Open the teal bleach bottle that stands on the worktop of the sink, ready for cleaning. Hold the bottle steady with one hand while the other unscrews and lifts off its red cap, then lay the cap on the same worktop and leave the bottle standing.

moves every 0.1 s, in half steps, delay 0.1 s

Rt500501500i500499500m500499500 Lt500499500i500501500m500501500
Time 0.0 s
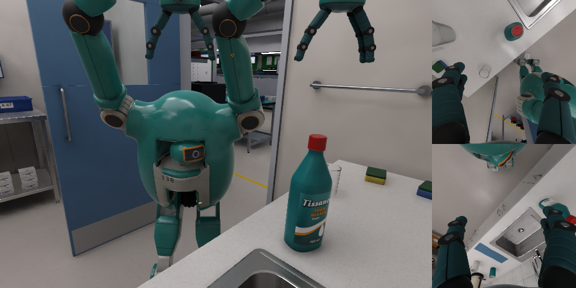C516 R480488402500600501600500499126t500425646i512574647m488574647e417466418 L565486392500600500400500501126t500575645i512426647m488426647e509465423

R503506495497496497500t500509500i500491500m500491500 L498510494500506500500t500491500i500509500m500509500
R507516486495490491500t500512500i500488500m500488500 L493526485500514500500t500488500i500512500m500512500e486518481
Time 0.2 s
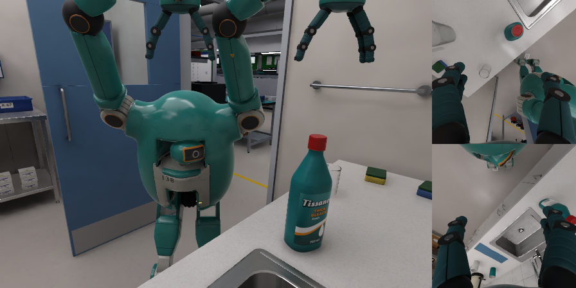C516 R480488402500600500600500500126t500426646i512573647m488573647e417466418 L565486392500600500400500502126t500574646i512427647m488427647e509465423

R509528477491484487500t500511500i500489500m500489500 L488540474500520500500t500489500i500511500m500511500e478526471
R511536470487478482500t500508499i500491499m500491499 L481552463500528500500t500491500i500511500m500511500e474522480
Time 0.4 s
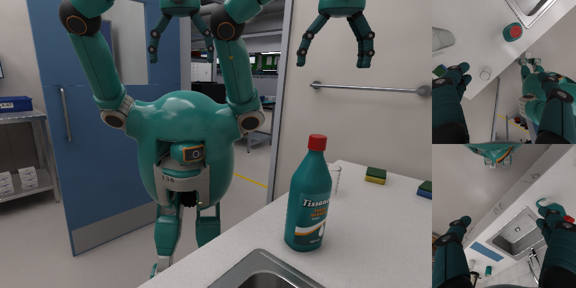C516 R481490400504600498600496504112t500435646i512564647m488564647e415466417 L564490389500600500400500508113t500566646i512436647m488436647e507467422

R514538467487474479500t500506500i500496500m500496500 L480558462500532500500t500493500i500511500m500511500e474518488
R515540466487474479500i500496500m500496500 L480560465500532500500t500494500i500511500m500511500e475520490
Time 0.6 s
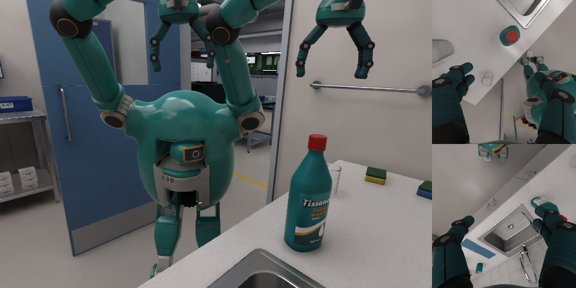C516 R483495396512599493598489514102t500439646i512559647m488559647e411468415 L562496385500600500402500520103t500561646i512441647m488441647e504469419

R515540466487474479500t500505502i500493501m500493501 L481558463500532500500t500494500i500511500m500511500e478520490
R515542466487474479500t500499500i500499500m500499500 L483558462500532500500t500494500i500511500m500511500e478524484
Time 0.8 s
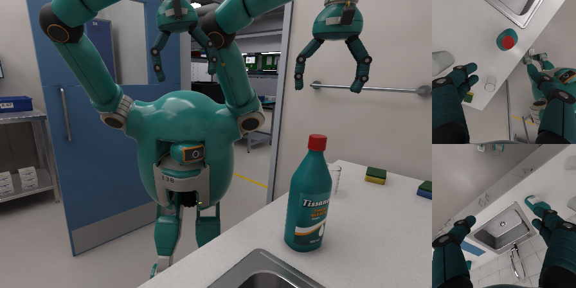C516 R485499392521597490595482524099t500442646i512558647m488558647e406471412 L559503381500600500405500532092t500557646i512448647m488448647e502472418

R515542466486476478500t500505500i500495500m500495500 L483554465500532500500t500493500i500511500m500511500e478532474
R514540464487476479500t500517500i500487500m500487500 L485548471500532500500t500492500i500512500m500512500e480530477
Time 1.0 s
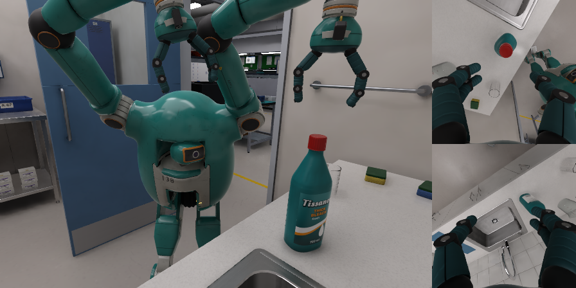C516 R487504388530595488591476535095t500442647i512555647m488555647e402475408 L558509377500600500410500543082t500554646i512454647m488454647e499474416

R514540464487474479500t500503500i500498500m500498500 L487536476500530500500t500491500i500510500m500510500e488516489
R515540466486474481500t500495499i500505499m500505499 L493526482500530500500t500491500i500505500m500505500e494504500
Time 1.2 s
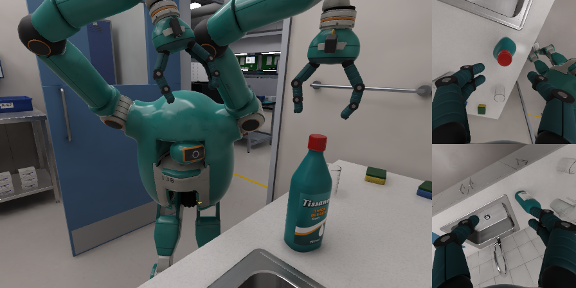C516 R488508384538591487585471544080t500451647i512548647m488548647e398479405 L556514374500600500416500554071t500549646i512461647m488461647e497478413

R514540467484474479500i500509499m500509499 L496516490500532500500t500491500i500504500m500504500
R514542467487476479500t500494499 L497506497500532500500t500491500
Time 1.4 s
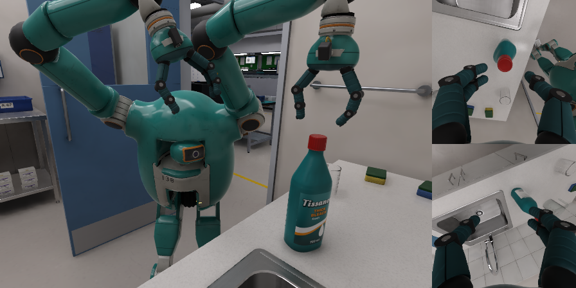C516 R490513380546587486578468554089t500446646i512552647m488552647e394484402 L555517372500600500423500564062t500544646i512464647m488464647e497478413

R515542466487476479500 L500500500500532500500t500497499i500505499m500505499
R515542466487474479500 L500500500500532500500t500487498i500512498m500512498e497504497
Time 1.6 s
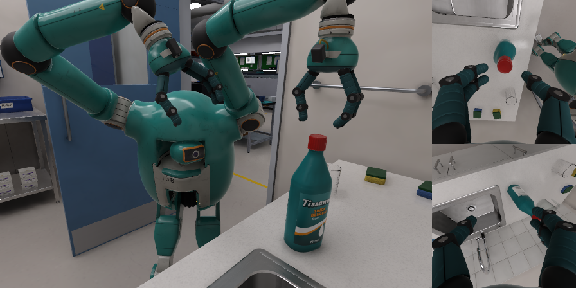C516 R492517377555583486569465563096t500443646i512555646m488555646e391489399 L555517372500600500431500573056t500539646i512466647m488466647e497478414

R515540466487474479500 L500500500500532500500t500497499i500502499m500502499
R517542464487476479500 L500500500500532500500t500498500i500497500m500497500
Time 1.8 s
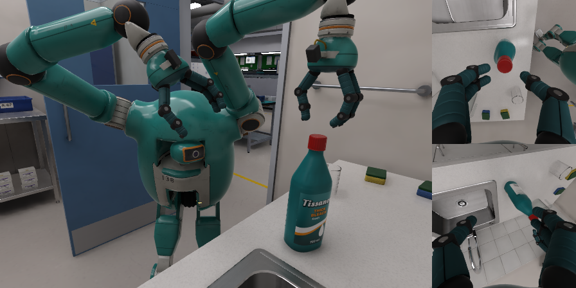C516 R494522373562577488560463571096t500443646i512556646m488556646e388495396 L555517372500600500441500581045t500534645i512471646m488471646e497478414

R517542467487476479500e486560478 L500500500500532500500
R518540469486474478500e489560481 L500500500500532500500e500500500
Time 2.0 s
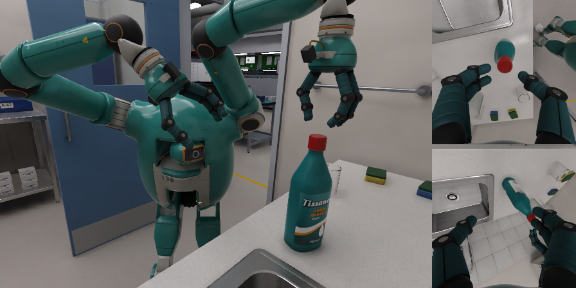C516 R496526369569571490550463578096t500443646i512556646m488556646e386502394 L555517372500600500452500588048t500534645i512469646m488469646e497478414

R518540469486474478500 L500500500500530500500e496508493
R521540469486476481500 L500500500500530500500t500501500
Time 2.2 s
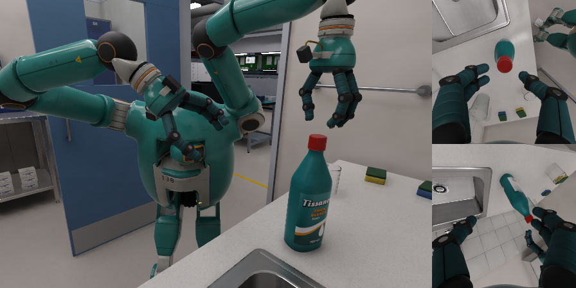C516 R498530366576565494538463585096t500443646i512556646m488556646e385509391 L555517372500600500463500593051t500534645i512467646m488467646e497478414

R522542470486476481500 L500502500500532500500
R523538472487474479500 L501498502500532500500e500500500
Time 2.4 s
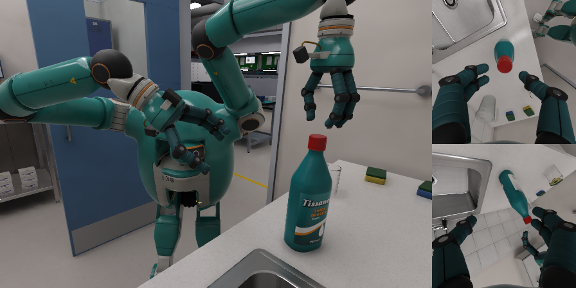C516 R501535363581559498527466590096t500443646i512556646m488556646e385517389 L555517372500600500474500597051t500535645i512466646m488466646e496478414

R525540473487474479500 L500498500500532500500e499508493
R526538475486474478500 L499500498500532500500
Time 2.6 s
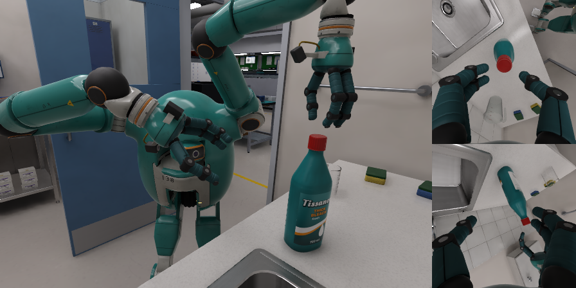C516 R503539360585552504516468594096t500443646i512556646m488556646e386525387 L555517372500600500486500599052t500535645i512466646m488466646e496478414

R527536479486474478500 L500502500500532500500
R530534482486476481500 L501500502500532500500
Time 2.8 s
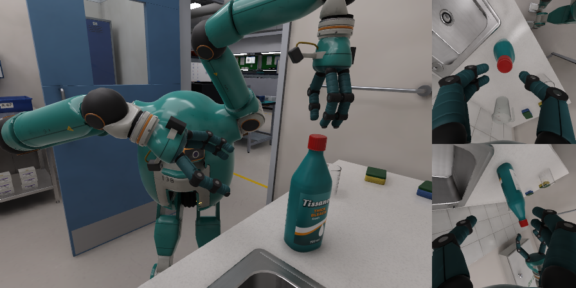C516 R506543357589545510503473596096t500443646i512556646m488556646e389534385 L555517372500600500499500600052t500535645i512466646m488466646e496478414

R536536487486476481500 L500500500501532502500e502500499
R542532493487474479500 L500500500501530502500e499508490
